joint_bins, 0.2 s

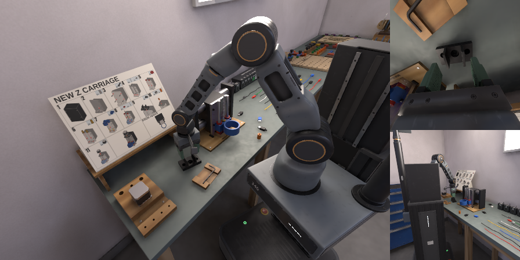R joints 50 28 116 -1 36 38, 323 -310 83, 0 -1 -100, 100 5 0, 62. Torso joints 479. Base. Camera 509 241 637, -30 -74 -61, -90 43 -8

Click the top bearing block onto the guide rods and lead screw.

128 129 128 128 128 128 168 128 128 128 128
